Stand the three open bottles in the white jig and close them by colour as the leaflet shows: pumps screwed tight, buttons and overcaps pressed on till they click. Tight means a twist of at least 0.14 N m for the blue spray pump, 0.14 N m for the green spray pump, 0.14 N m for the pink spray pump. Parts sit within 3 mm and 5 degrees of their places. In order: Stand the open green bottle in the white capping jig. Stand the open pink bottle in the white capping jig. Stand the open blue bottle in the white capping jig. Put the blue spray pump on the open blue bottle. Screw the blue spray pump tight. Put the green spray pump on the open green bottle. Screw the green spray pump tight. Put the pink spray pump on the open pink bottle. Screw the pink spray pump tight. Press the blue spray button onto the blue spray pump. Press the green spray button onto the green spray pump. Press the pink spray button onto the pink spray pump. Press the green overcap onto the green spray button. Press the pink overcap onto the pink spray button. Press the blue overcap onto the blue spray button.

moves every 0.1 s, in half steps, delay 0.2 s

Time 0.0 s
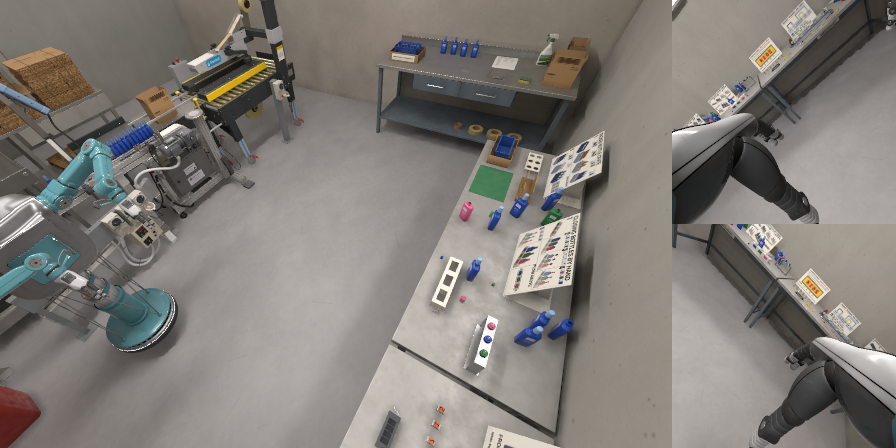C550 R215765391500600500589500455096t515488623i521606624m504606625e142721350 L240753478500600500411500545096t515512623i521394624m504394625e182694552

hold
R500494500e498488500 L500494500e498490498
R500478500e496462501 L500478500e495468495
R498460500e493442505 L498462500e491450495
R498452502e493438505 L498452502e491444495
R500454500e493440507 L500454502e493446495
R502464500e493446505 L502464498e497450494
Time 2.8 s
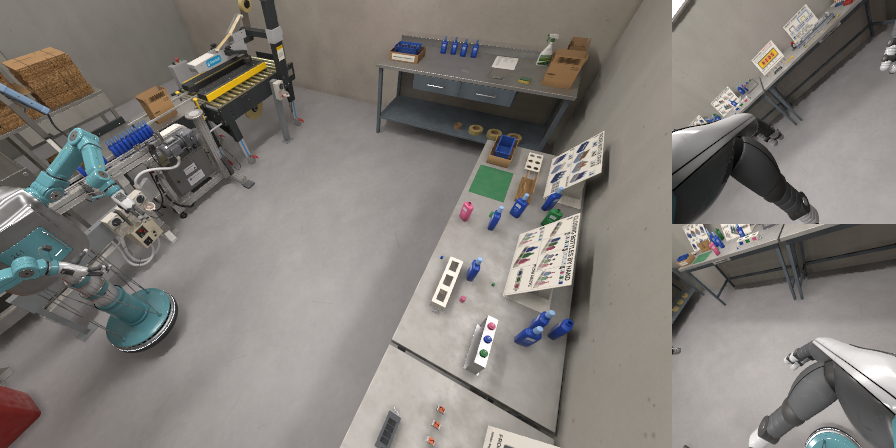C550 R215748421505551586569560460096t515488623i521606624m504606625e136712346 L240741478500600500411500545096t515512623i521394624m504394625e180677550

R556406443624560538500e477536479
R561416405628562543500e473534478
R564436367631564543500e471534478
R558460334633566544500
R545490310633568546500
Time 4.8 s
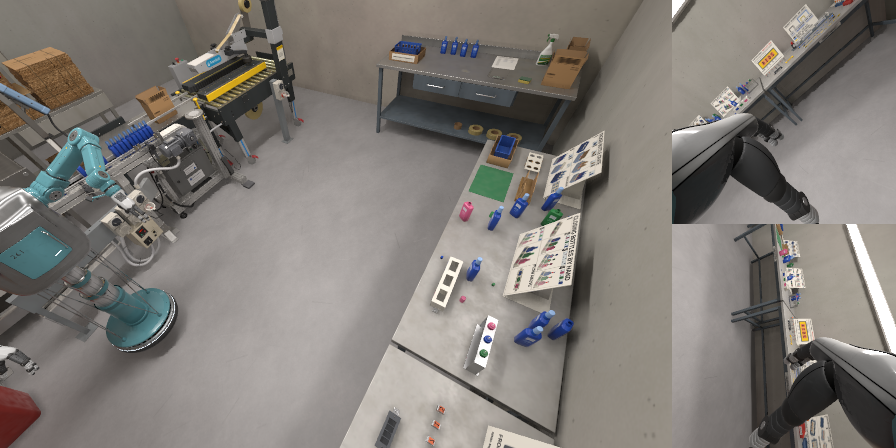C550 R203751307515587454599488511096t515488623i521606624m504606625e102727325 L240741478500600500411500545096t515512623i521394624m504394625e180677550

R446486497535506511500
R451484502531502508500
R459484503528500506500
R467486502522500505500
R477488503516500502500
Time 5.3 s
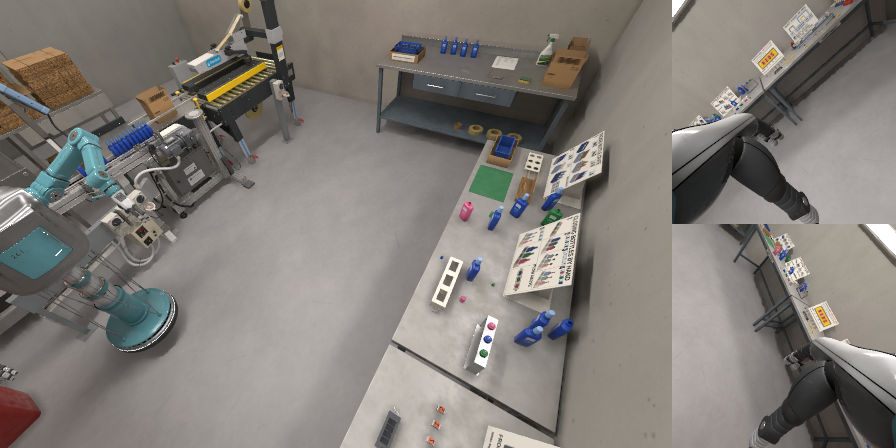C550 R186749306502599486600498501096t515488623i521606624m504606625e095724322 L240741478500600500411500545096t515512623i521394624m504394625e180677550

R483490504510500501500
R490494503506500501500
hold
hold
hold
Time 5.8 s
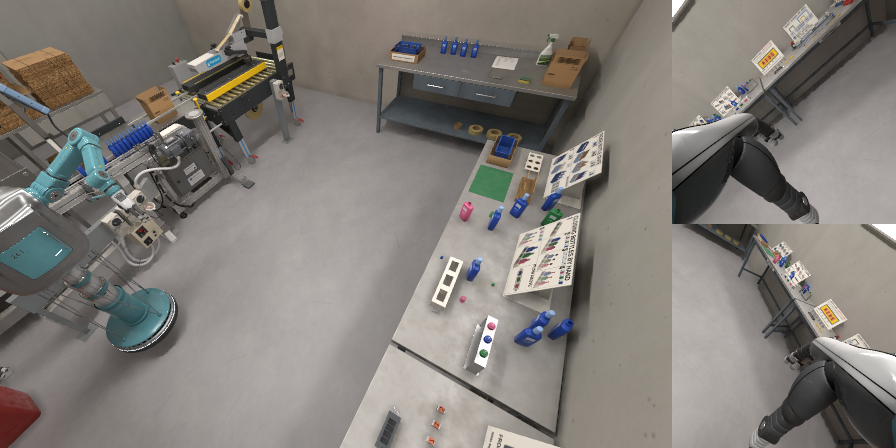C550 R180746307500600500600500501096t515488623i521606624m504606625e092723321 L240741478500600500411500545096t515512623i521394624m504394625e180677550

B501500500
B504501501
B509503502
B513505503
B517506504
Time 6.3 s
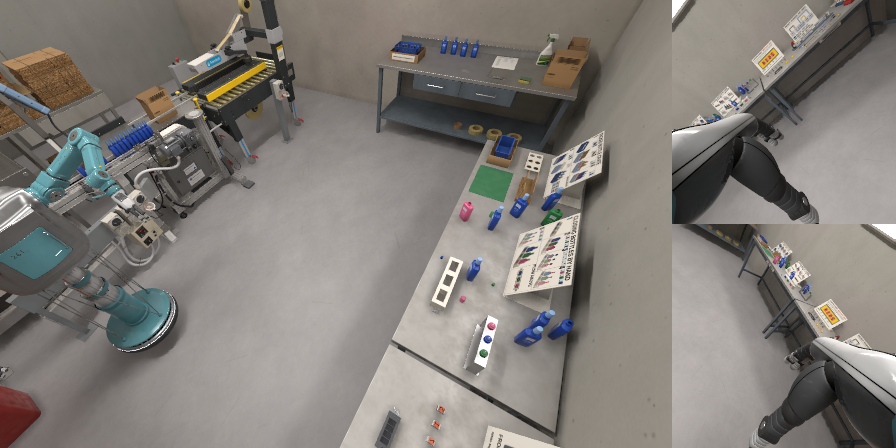C550 R181745307500600500600500501096t515488623i521606624m504606625e093723321 L241741478500600500411500545096t515512623i521394624m504394625e180677549

B522508504
B526509505
B529510506
B533512507
B537513508
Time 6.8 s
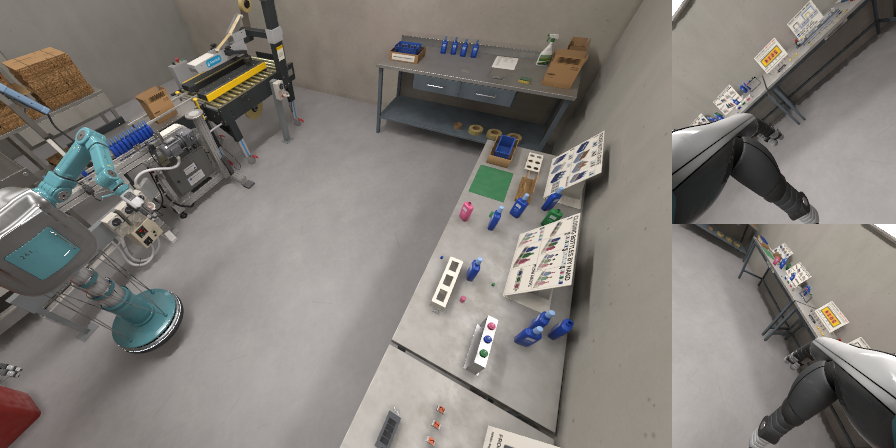C550 R196746307500600500600500503096t515488623i521606624m504606625e106723320 L253741479500600500410500544096t515512623i521394624m504394625e190677549

B541514509
B544516509
R502502498 B547517510
B550518511
B553519511
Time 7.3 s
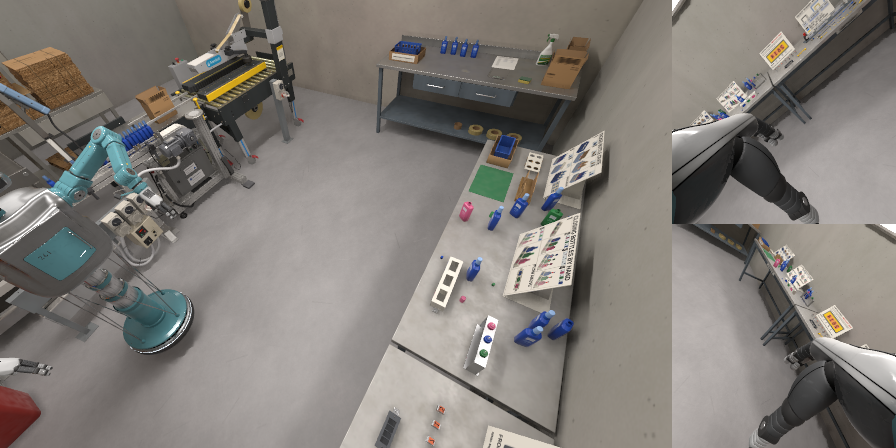C550 R224746307500600500600500506096t515488623i521606624m504606625e132723317 L275741481500600500409500541096t515512623i521394624m504394625e209677549

B556520512
B558520512
B560521513
B562522513
B564523514
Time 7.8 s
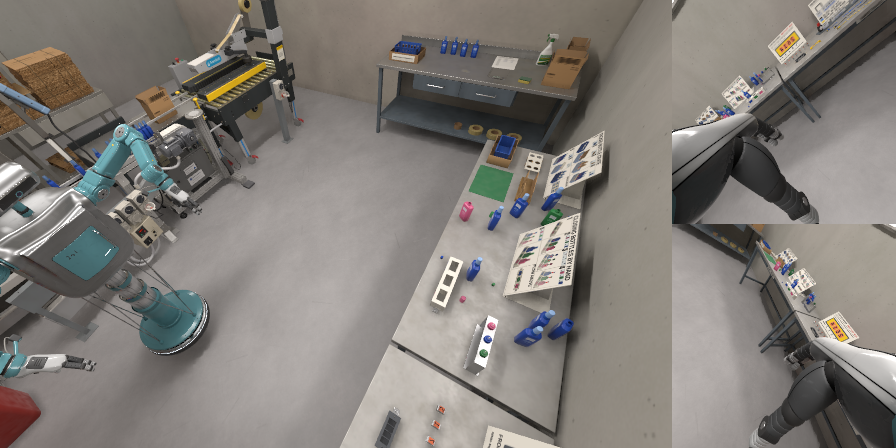C550 R264746309500600500599500511096t515488623i521606624m504606625e170723315 L306741485500600500407500536096t515512623i521394624m504394625e237677550

B566524514
B567524514
B568524514
B568525515
B569525515
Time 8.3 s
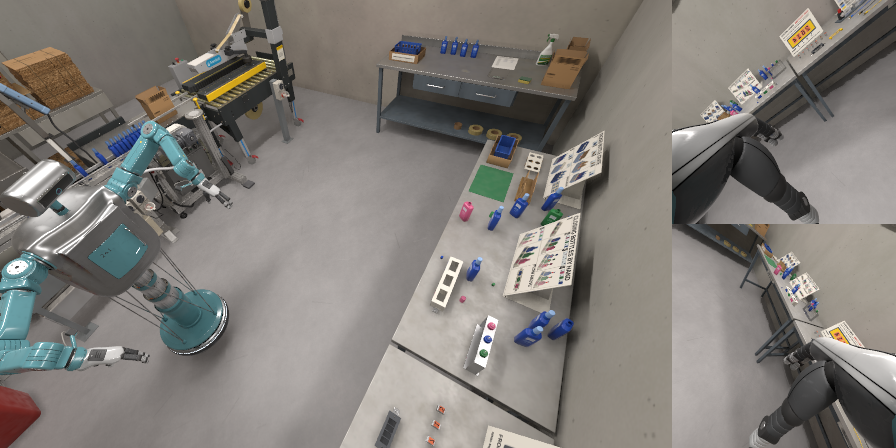C550 R310746314500600500599500516096t515488623i521606624m504606625e215723315 L343741492500600500405500531096t515512623i521394624m504394625e269677553

B569525514
B569525514
B569525515
B568524515
B567524514
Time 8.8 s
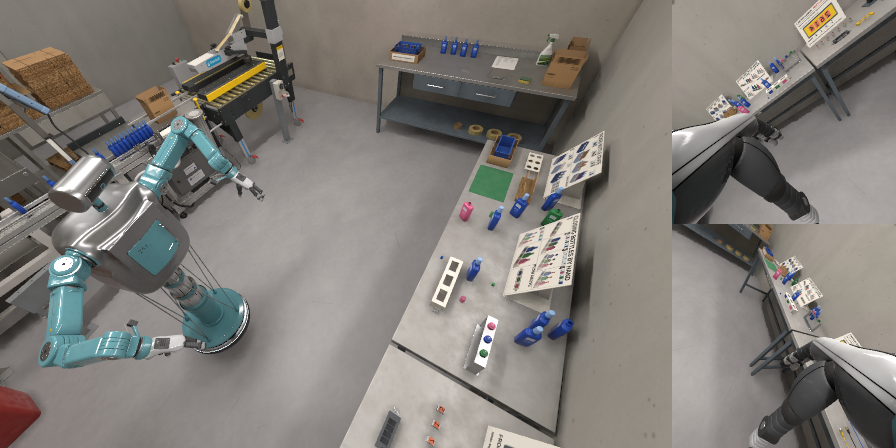C550 R358746322500600500598500522096t515488623i521606624m504606625e264723317 L381741502500600500403500526096t515512623i521394624m504394625e304677559

B566524514
B565523514
B564523514
B562522513
B559521512
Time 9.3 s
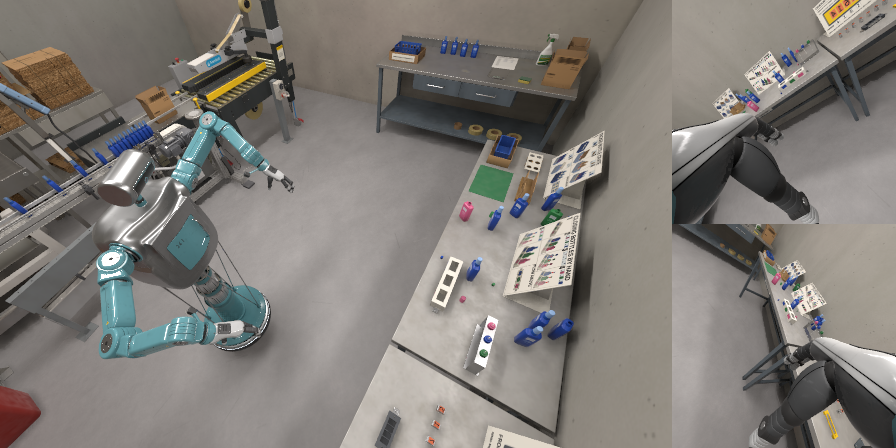C550 R404746332500600500596500527096t515488623i521606624m504606625e311723322 L417741513500600500402500520096t515512623i521394624m504394625e337677565

B557520512
B554520512
B551519511
B549517510
B546516510
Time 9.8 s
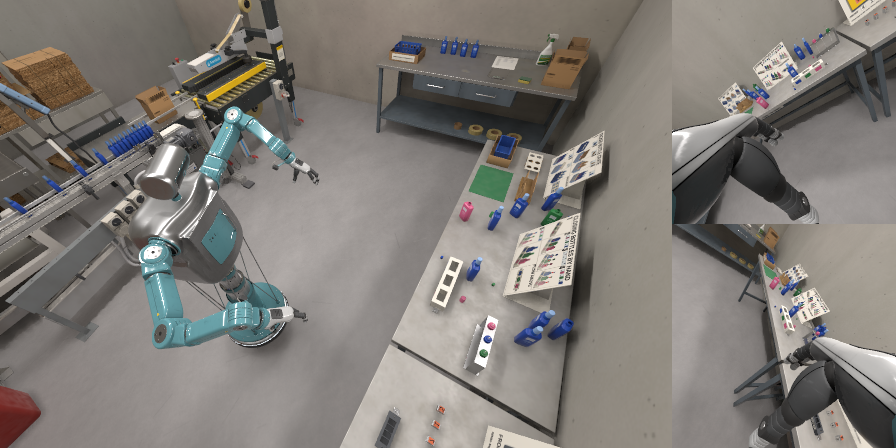C550 R443746343500600500595500532096t515488623i521606624m504606625e351723329 L448741524500600500401500516096t515512623i521394624m504394625e366677573

B542515509
B539514508
B535512507
B531511507
B528510506
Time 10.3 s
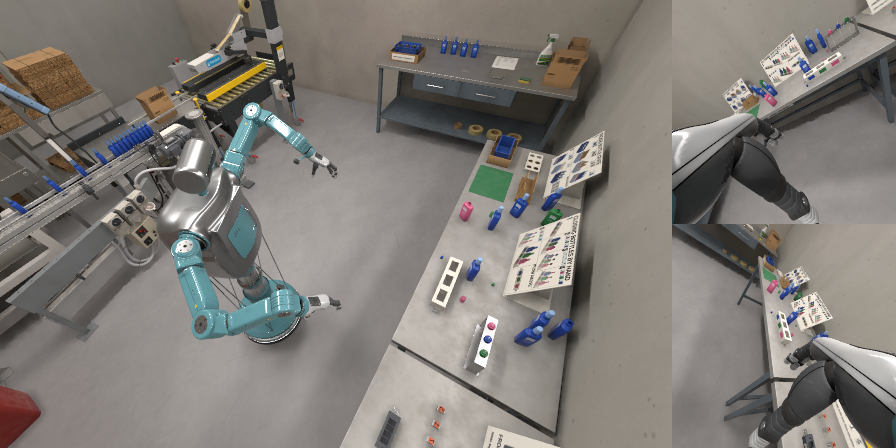C550 R472746352500600500594500535096t515488623i521606624m504606625e382723335 L470741533500600500401500512096t515512623i521394624m504394625e388677579

B524508505
B519506504
B515505503
B511504502
B507503502
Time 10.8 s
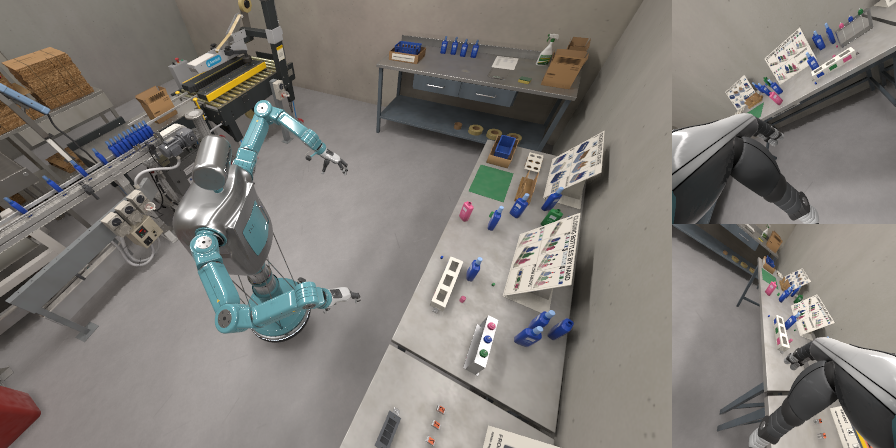C550 R487746357500600500593500537096t515488623i521606624m504606625e399723339 L482742538500600500401500510096t515512623i521394624m504394625e400677584

hold
B503501500
B506502501
B510503502
B515505503
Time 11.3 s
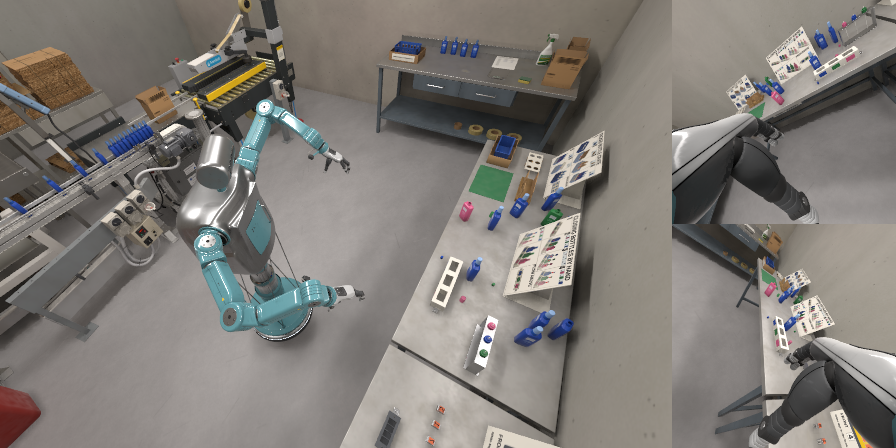C550 R491746359500600500593500537096t515488623i521606624m504606625e404723340 L485741540500600500400500510096t515512623i521394624m504394625e403677585

B520507504
B523509505
B527510505
B531511506
B535512507
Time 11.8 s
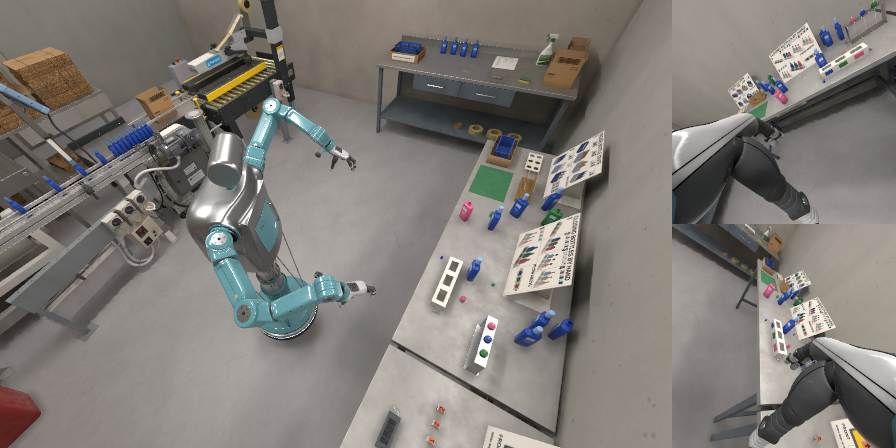C550 R504746363500600500592500539096t515488623i521606624m504606625e415723343 L494741544500600500400500508096t515512623i521394624m504394625e411677588

B539513508
B542515508
B545517509
B548518510
B551518510
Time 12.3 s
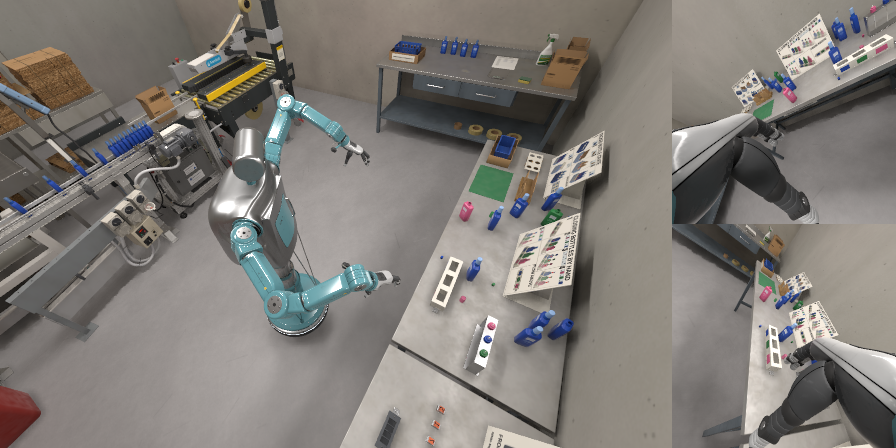C550 R528746373500600500591500541096t515488623i521606624m504606625e439723350 L514741554500600500400500506096t515512623i521394624m504394625e428677594

B554519511
B557521512
B559522512
B561522512
B563523512
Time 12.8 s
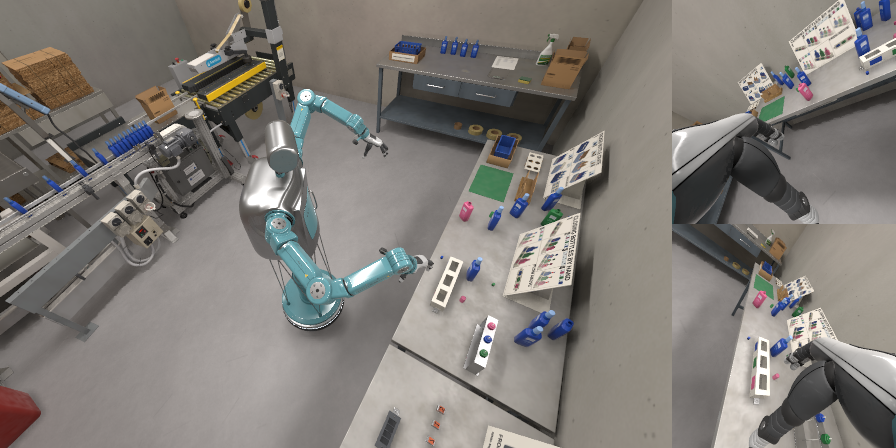C550 R563746388500600500589500545096t515488623i521606624m504606625e473723361 L541741568500600500400500501096t515512623i521394624m504394625e453677605

B565523513
B566524513
B567525514
B568525514
B569525514
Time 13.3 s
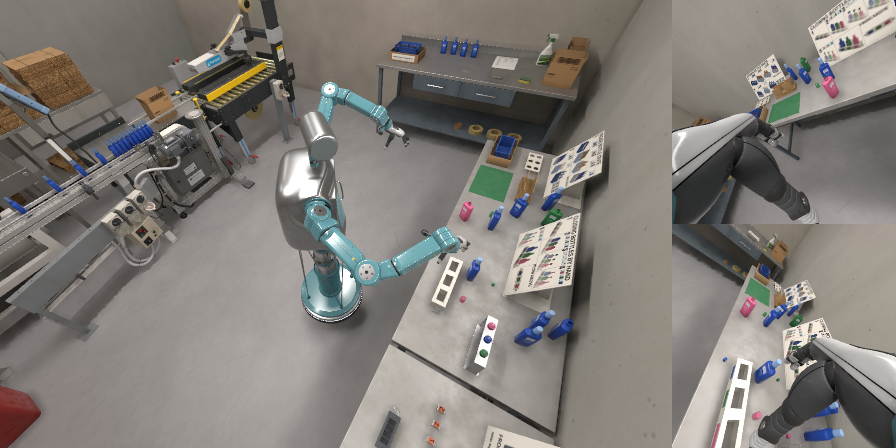C550 R603746408500600500587500549096t515488623i521606624m504606625e515723376 L573741587500600500400500496096t515512623i521394624m504394625e482677619

B569525514
B569525514
B569525514
B568525514
B567525513
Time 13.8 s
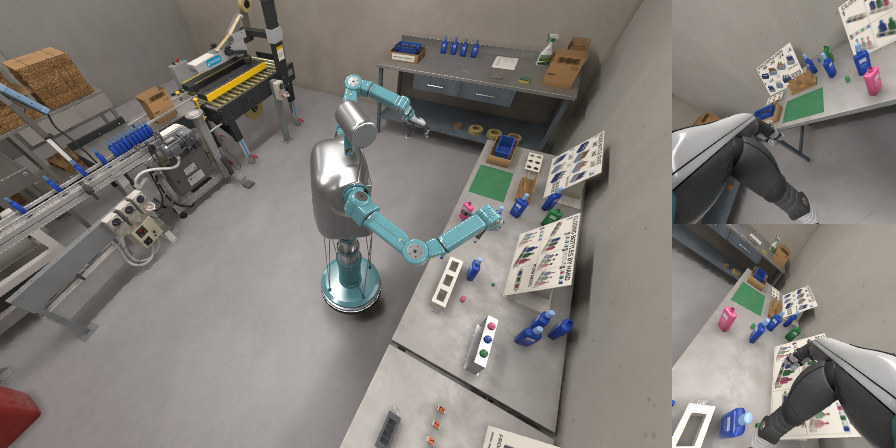C550 R646746432500600500584500554096t515488623i521606624m504606625e559723395 L605741609500600500400500491096t515512623i521394624m504394625e513677636

B567524513
B566524513
B564523513
B562523513
B560522512
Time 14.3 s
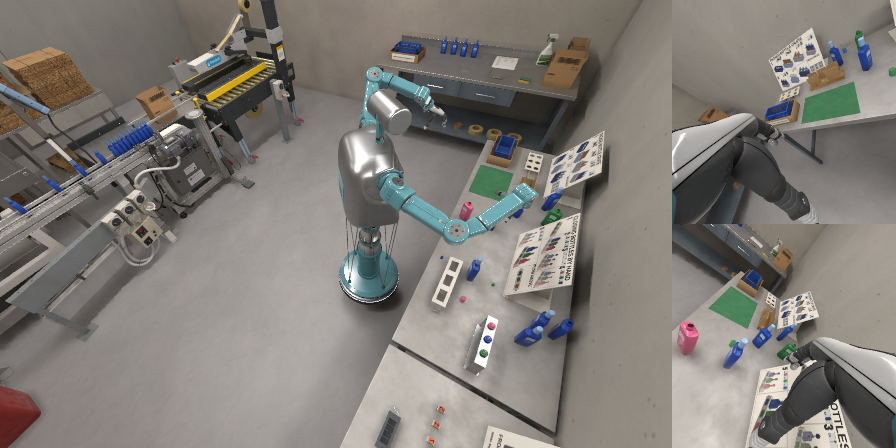C550 R686746458500600500581500558096t515488623i521606624m504606625e601723416 L636741632500600500401500486096t515512623i521394624m504394625e543677654

B558521512
B556520511
B554519511
B551518510
B547517509
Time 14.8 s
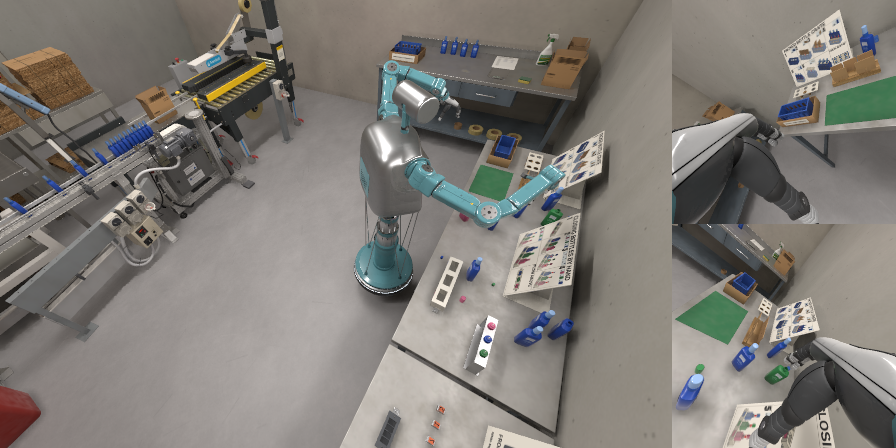C550 R719746481500600500578500562096t515488623i521606624m504606625e637723437 L661741653500600500402500481096t515512623i521394624m504394625e568677671

B543516509
B540515508
B537513507
B534512507
B530511506
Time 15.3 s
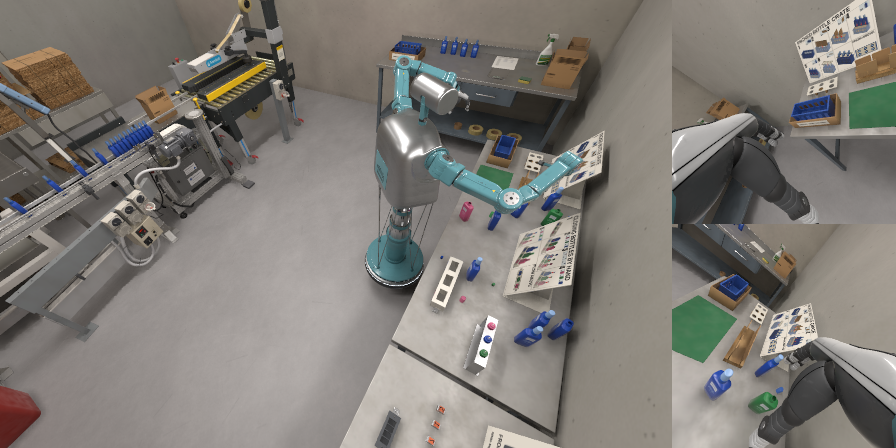C550 R744746500500600500576500565096t515488623i521606624m504606625e664723454 L680741670500600500403500478096t515512623i521394624m504394625e587677685

B526509505
B521507504
B517506504
B513505503
B509503502
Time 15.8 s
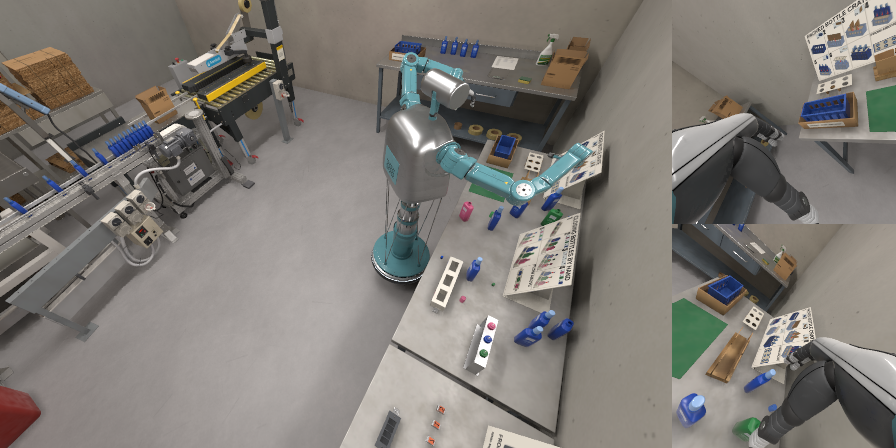C550 R758746512500600500575500566096t515488623i521606624m504606625e681723464 L691741680500600500403500476096t515512623i521394624m504394625e598677694

B505502501
hold
hold
hold
hold
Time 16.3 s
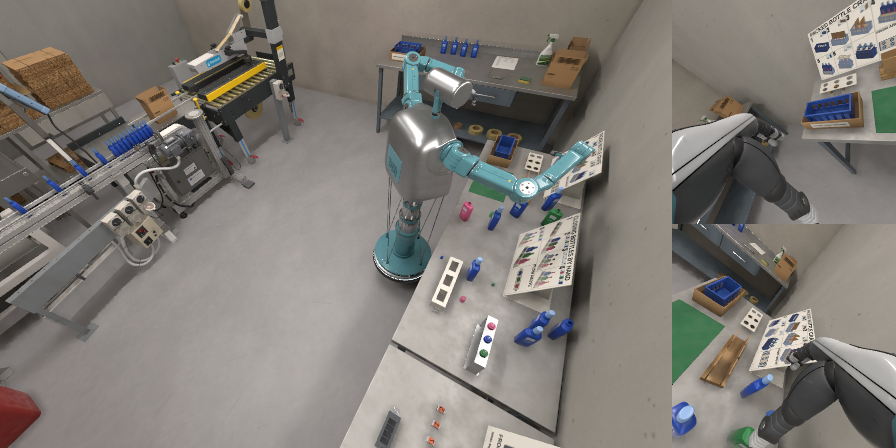C550 R761746515500600500574500567096t515488623i521606624m504606625e685723467 L693741683500600500403500475096t515512623i521394624m504394625e601677697

hold
R505512493t500505501i500495501m500494500 L494502511500506500500t500495501i500505501m500506500
R512526483t500511501i500489501m500489500 L487506524500516500500t500489501i500511501m500511500
R522548473t500511501i500487501m500488500 L483522534500526500500t500489501i500513501m500512500
R531566464500502500500t500512500i500488500m500488500 L485536536500532500500t500488500i500511500m500512500
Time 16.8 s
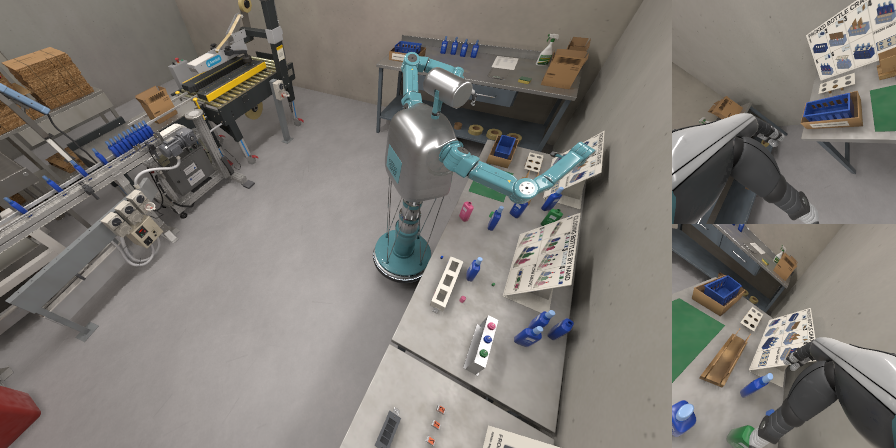C550 R762748514500600500574500567096t515491624i521602625m504603625e685724467 L692742684500600500402500478096t515509624i521398625m504397625e600678698

R534580458t500512500i500489500m500488500 L489542525500528500500t500488500i500511500m500512500
R534584458t500504500i500501500m500498500 L495536509500520500500t500488500i500511500m500512500
R532586458t500512500i500493500m500496500 L500520502500510500500t500499500i500499500m500501500
R529588461t500502500i500498500 L500506500t500489499i500506499m500503499
R524588469t500503500i500497500m500495500 Lt500499500i500502500m500503500
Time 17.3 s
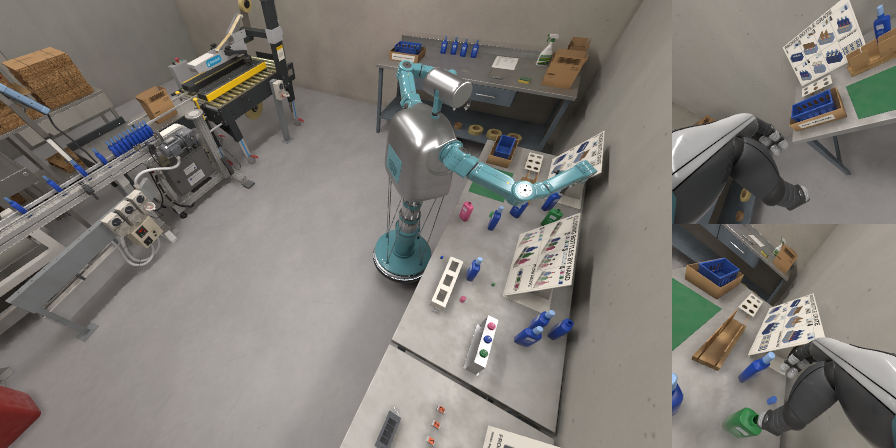C550 R770766504500600500575500566066t515507624i521588626m504588625e686729469 L689750690500600500400500501058t515490624i521417626m504417625e595690703

R519584478500502498500t500506500i500496500 Lt500496500i500505500m500505500
R510568487t501521497i500487499m500494499 Lt500496500i500503500m500501500
R503546494t500502500i500499500m500498500 Lt501480497i500513498m500505499
R500522500t500492500 Lt500499500i500501500m500502500
R500506502498500500500i500506500m500502500
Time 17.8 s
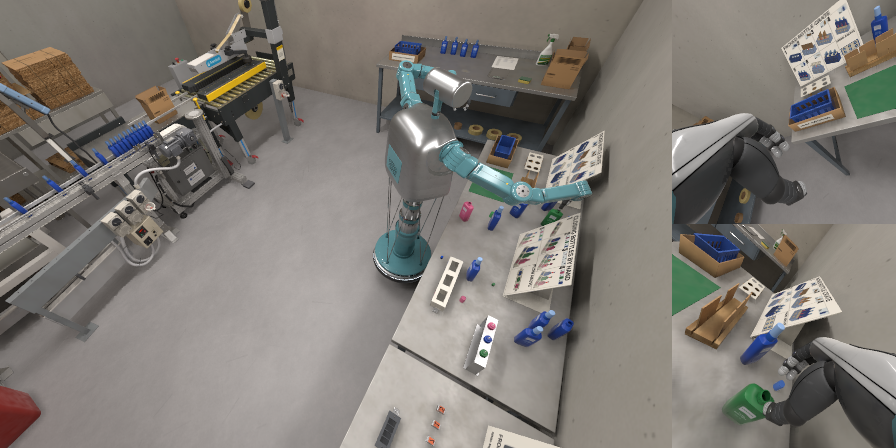C550 R775786498500600501575499566046t516519624i521578626m504582625e688736476 L689750690500600500400500501050t515485624i521421625m504420625e595691703

Rm500501500 Lt499510501
hold
Rt500504500i500497500m500497500 Lt500502500
R498510500500494500500t500506500i500495500m500495500
R496522501500488500500i500495500m500495500
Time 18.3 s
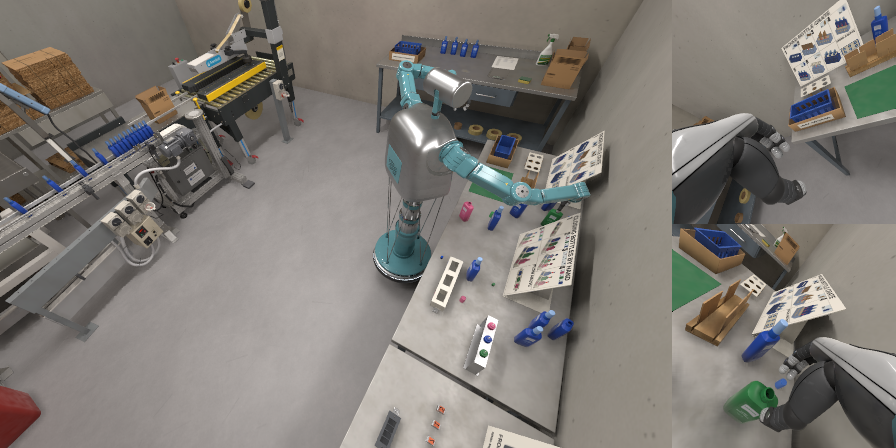C550 R775789498500600500575500566055t515512624i521582625m504582625e688737476 L689750690500600500400500501048t515485624i521422625m504422625e595691703

R496536501500490500500t500509499i500494499
R498546500t500501500i500499500
R500546500500498500500t500507499i500495499m500497499
R500536500t500497500i500501500m500499500
R500520500m500501500
